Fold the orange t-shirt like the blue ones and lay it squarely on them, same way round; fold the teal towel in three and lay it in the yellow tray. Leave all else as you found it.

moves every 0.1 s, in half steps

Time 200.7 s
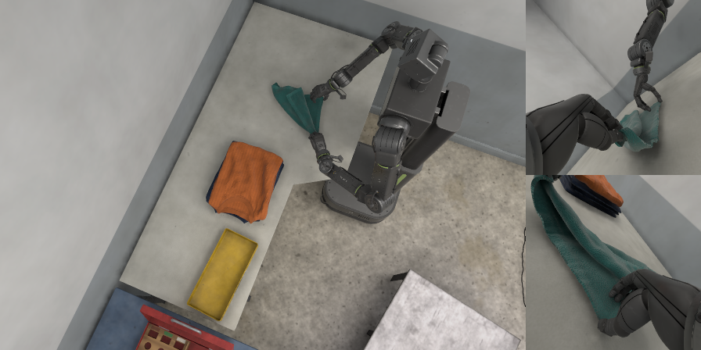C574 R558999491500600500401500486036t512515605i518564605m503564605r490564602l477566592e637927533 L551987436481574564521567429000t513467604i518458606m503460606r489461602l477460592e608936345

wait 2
R502500499
R502502499
R502504499
R502506499
R502506499
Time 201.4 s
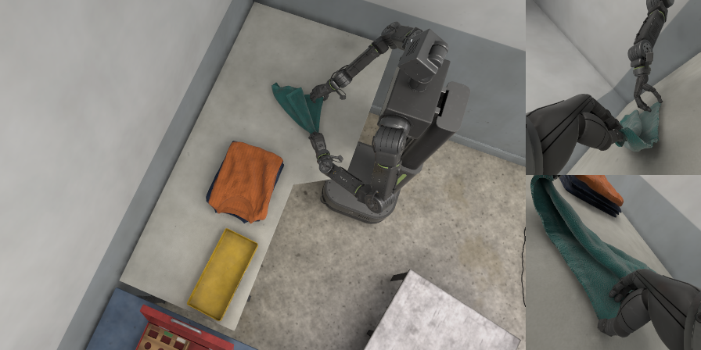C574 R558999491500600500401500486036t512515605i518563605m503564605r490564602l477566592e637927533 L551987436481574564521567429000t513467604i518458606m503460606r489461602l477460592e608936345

R503506500
hold
hold
R503504500500500500500
hold
hold
Rm500501501
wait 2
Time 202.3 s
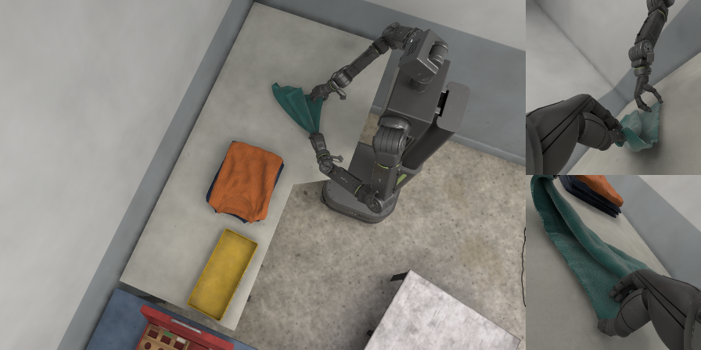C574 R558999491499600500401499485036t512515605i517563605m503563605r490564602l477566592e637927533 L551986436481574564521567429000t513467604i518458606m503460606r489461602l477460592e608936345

Rt500506500i500496500m500495500r500495500l500495500
hold
Ri500495500m500495500l500495500
R504506499t500505500i500495500m500495500r500495500l500495500
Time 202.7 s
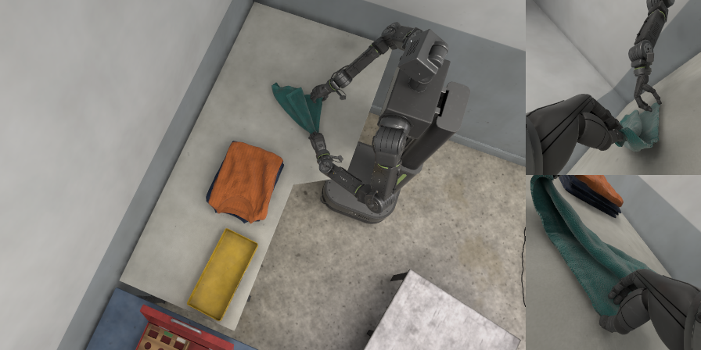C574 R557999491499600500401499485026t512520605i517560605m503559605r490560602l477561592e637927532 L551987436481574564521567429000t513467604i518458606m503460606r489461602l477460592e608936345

Rt500505500i500495500m500495500l500495500
Rt500505500i500495500m500495500r500496500l500495500
Rt500505500i500495500m500496500r500495500l500495500
R504504502t500505500i500495500m500496500l500495500
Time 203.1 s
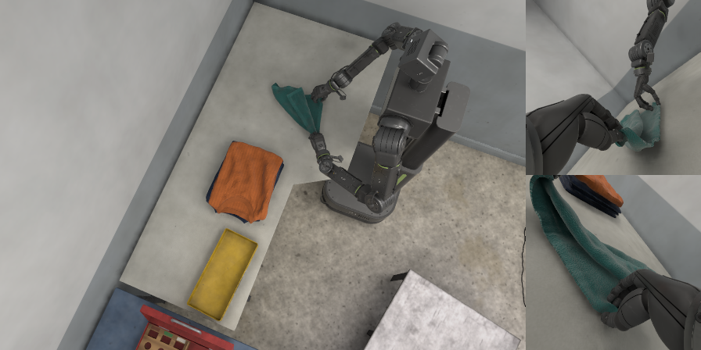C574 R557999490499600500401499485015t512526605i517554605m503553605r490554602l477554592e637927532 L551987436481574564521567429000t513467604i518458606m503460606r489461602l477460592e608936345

Rt500505500i500495500m500496500r500495500l500495500
Rt500506499i500495500m500496500r500495500l500495500
R504506502t500506499i500495500m500496500r500495500l500495500
Rt500506499i500495500m500496500r500495500l500495500
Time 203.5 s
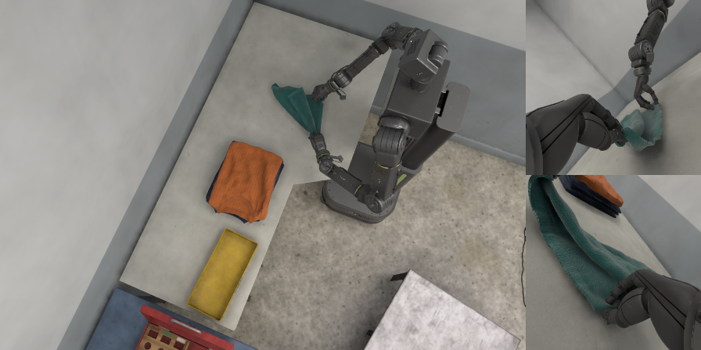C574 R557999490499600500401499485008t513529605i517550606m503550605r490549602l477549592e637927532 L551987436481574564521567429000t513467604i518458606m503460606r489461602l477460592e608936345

Ri500494500m500495500r500495500l500495500
R504506499t500506500i500493500m500495500r500495500l500495500
R506506501i500498499m500494500r500495500l500495500
R506506501t500502499m500494499r500495500l501495500
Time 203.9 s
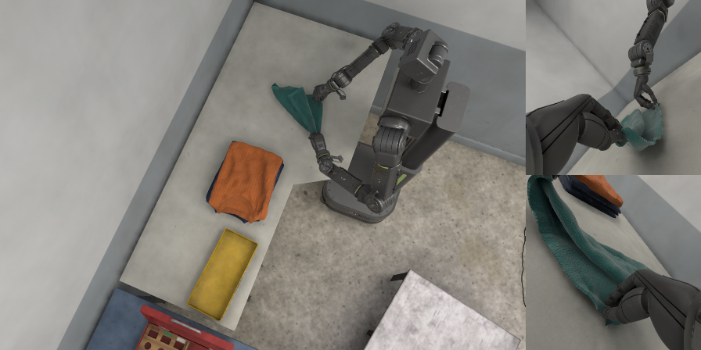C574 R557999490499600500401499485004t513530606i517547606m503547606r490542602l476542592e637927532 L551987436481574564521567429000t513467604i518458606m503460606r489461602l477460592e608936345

R506506501t500506498i500496499m500497499r500495500
Rt502522492i499485496m501494497
R504504502t504536482i499477491m501491495
Rt506543472i498473486m501487493
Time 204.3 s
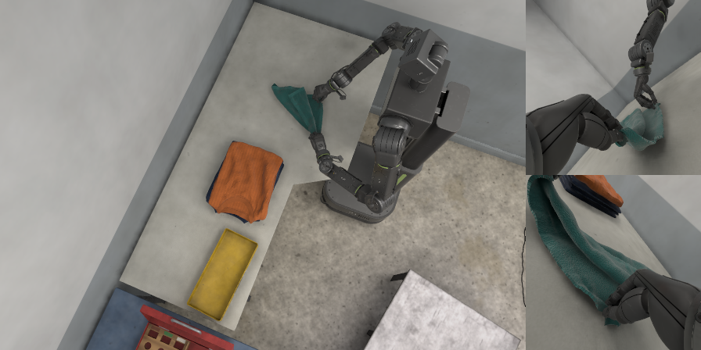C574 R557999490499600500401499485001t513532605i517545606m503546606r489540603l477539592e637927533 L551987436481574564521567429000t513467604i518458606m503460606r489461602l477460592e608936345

hold
Rt506542472
hold
Ri497473486
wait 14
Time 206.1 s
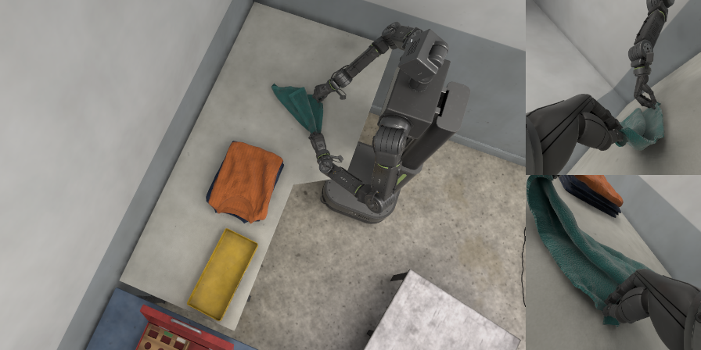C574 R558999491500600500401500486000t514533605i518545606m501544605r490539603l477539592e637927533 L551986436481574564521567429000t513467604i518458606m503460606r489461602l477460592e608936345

R507494499498500504500 L493498501500498500500
R508480501498502510500 L484494503499494498500
R513460503498506517500 L471490506497490500500
R515442506498508523500 L462486508497486500500
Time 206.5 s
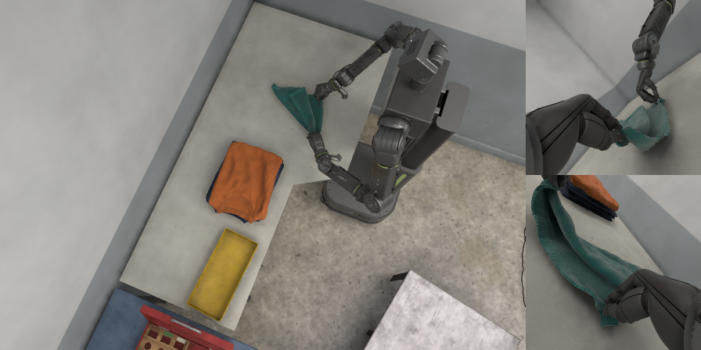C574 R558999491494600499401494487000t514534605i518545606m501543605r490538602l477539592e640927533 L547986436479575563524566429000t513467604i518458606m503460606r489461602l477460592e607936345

R516430507499510527500 L455482512497484500500
R515424508497510531500 L452478514497482500500
R512424508497512531500 L450474515497482500500
R510426509497510531500 L452470514497482500500
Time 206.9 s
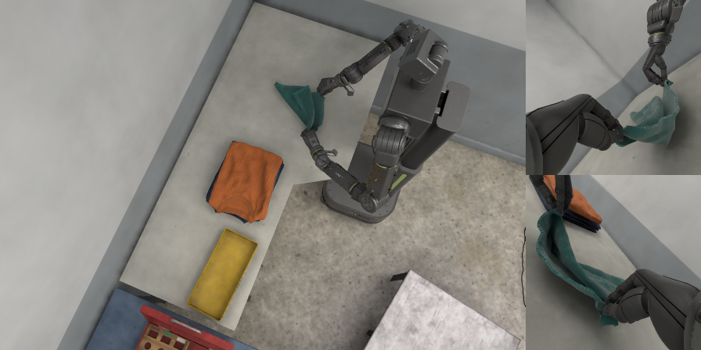C574 R560987492478598499403478493000t514534605i518546607m501543605r490538602l477539592e650925535 L539982439474576560531565431000t513467604i518458606m503460606r489461602l477460592e603936346

R509428508497510531500 L455468514499482498500
R506430508499508530500e547488500 L456466516501482502500
R499432511499506527500 L460462518503484503500
R489436515499504524500 L463458518504486505500
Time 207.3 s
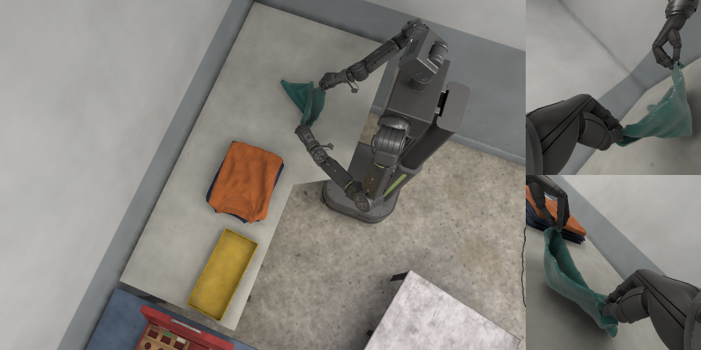C574 R560976494463593499407463498000t514534605i518546607m501544605r490538602l477539592e658923535 L532977441468575557537566434000t513467604i518458606m503460606r489461602l477460592e597936345

R478438518499504521500 L466452518507486505500
R470440520499504521500t505541473 L467448517508486506500
R462442524499504521500 L467442517508486506500
R456442526501502523500 L468440518508486506500
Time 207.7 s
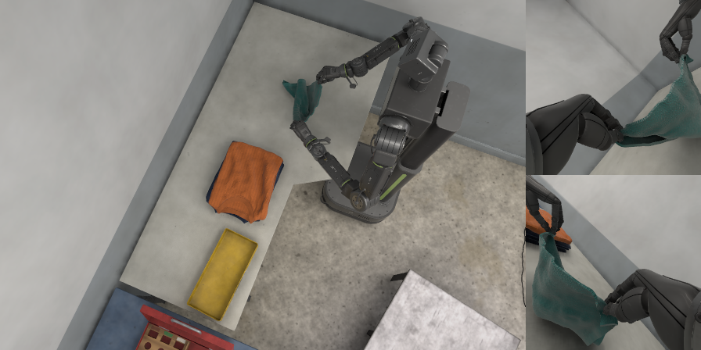C574 R554966498452588499412452500000t514535605i518547607m501544605r490538602l477539592e659922536 L525968444461572557540569440000t513467604i518458606m503460606r489461602l477460592e593935346

R451444525501502520500 L468436518508486506500e455490496
R446444526501502520500i496471485m503489494 L468436518508486506500e453488497
R445444528501504520500 L468432518508486506500e451486497
R445442528501504523500 L470432517509486505500
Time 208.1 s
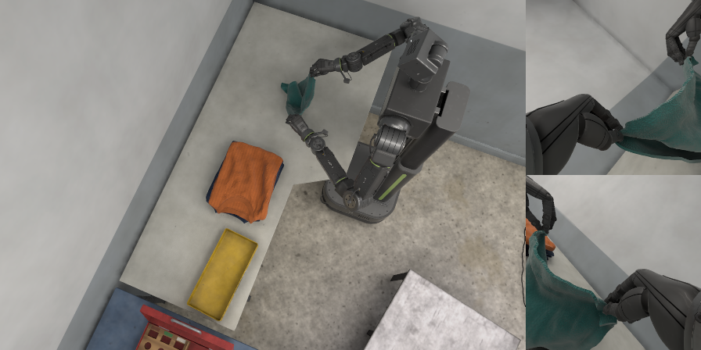C574 R545957502443582500418443501000t515535605i519547607m503544606r490538602l477539592e656923536 L520958448454568557542573446000t513467604i518458606m503460606r489461602l477460592e586933345

R448442525501504523500m501488493 L470432517509486505500
R452442524499502521500 L469432516508486506500
R455442521501502520500 L467434517508488506500
R457440520501502520500e473500502 L466436515508490506500
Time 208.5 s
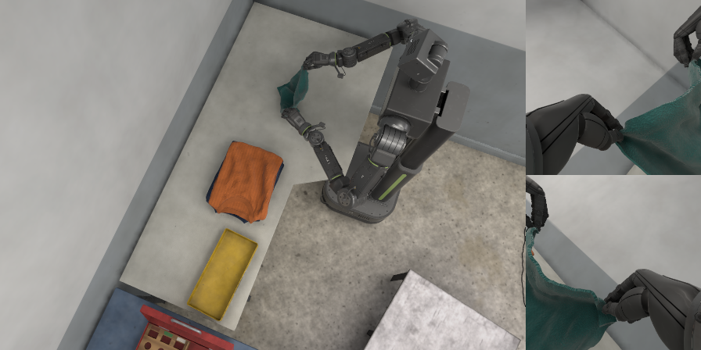C574 R537948506434575501425434502000t516535605i520547607m508545606r490538602l477539592e652924536 L514947450448564556544577453000t513467604i518458606m503460606r489461602l477460592e579932347

R460440518500502518500e473500502 L465438514508492506500
R462438516500502518500e473500502 L465438514506494508500
R462438516501502517500 L463436515506494508500
R463436518501502517500 L463436515506494508500
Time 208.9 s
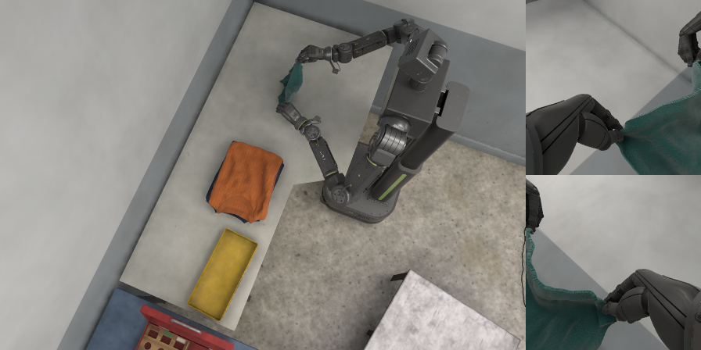C574 R529938509427568502432427502000t516535605i520547607m507545606r490538602l477539592e648924536 L508937453443560556542580457000t513467604i518458606m503460606r489461602l477460592e573930349

R464436517501502517500 L463436515509494508500
R464436517500502518500 L465436514509494508500
R465436514501502520500 L465436514508494509500e461488522
R465436514501502520500 L465434514506494508500
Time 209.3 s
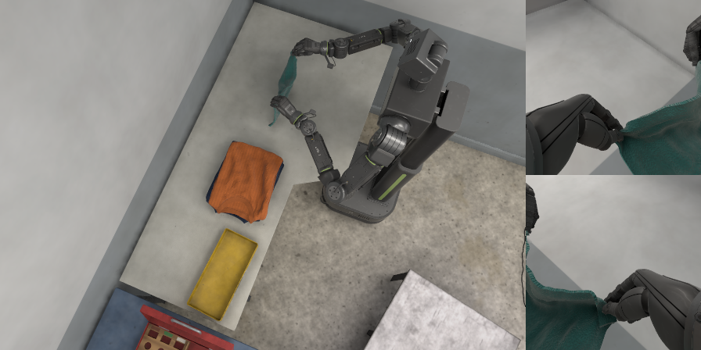C574 R523927512420560503440420503000t516536605i520547607m507545606r490538602l477539592e643924536 L501926456439555557540584462000t513467604i518458606m503460606r489461602l477460592e568929353

R465436514503502519500 L462434514506494508500
R465434514501502517500 L462434514506494508500
R467434514501502517500 L463434512509494508500
R469440513500502516500 L466438513506494508500
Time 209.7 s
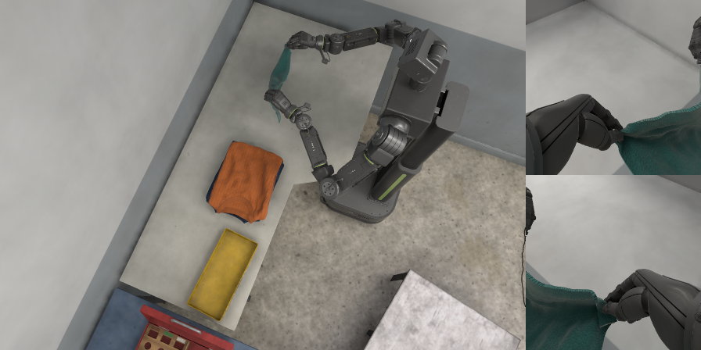C574 R517916515415553504448415503000t516536605i520547607m507545606r490538602l477539592e638925535 L494916458435550557538587467000t513467604i518458606m503460606r489461602l477460592e561927356

R475450510502502514500 L472448510506494508500
R481458508502502512500 L479458509
R490474503 L488474505
hold
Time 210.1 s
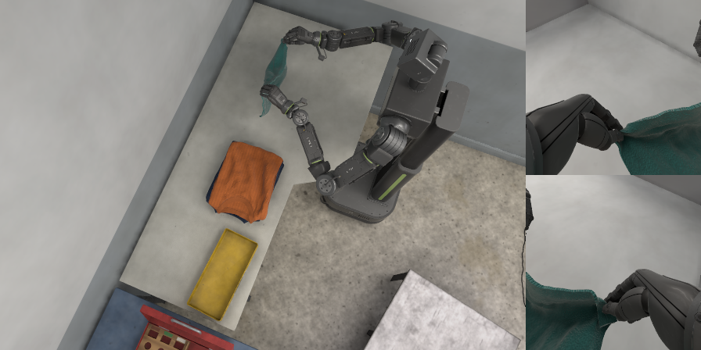C574 R513910516412548505452412503000t516536605i520547607m507545606r490538602l477539592e634925535 L491909460432547556536588469000t513467604i518458606m503460606r489461602l477460592e558925359

R502494499500500503500
hold
hold
hold
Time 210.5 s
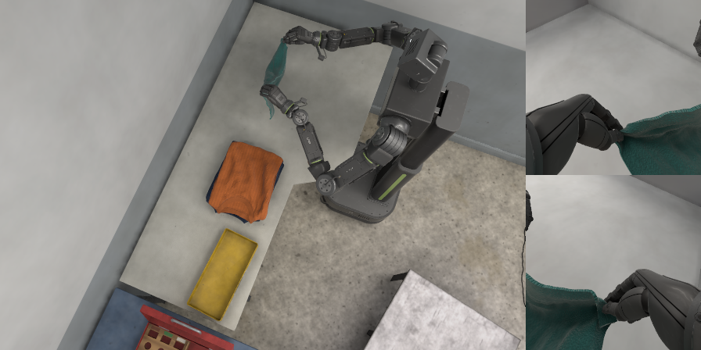C574 R513910516412547505453412503000t516536605i520547607m507545606r490538602l477539592e633925534 L491909459432547556536588469000t513467604i518458606m503460606r489461602l477460592e557925360

hold
hold
hold
hold
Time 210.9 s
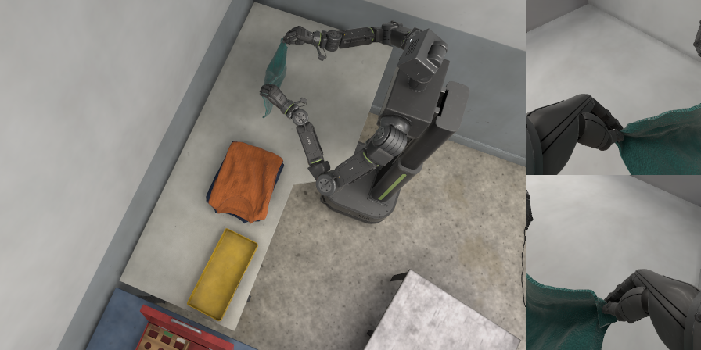C574 R513910516412547505453412503000t516536605i520547607m507545606r490538602l477539592e633925534 L490909459432547556536588469000t513467604i518458606m503460606r489461602l477460592e557925360

hold
hold
hold
hold
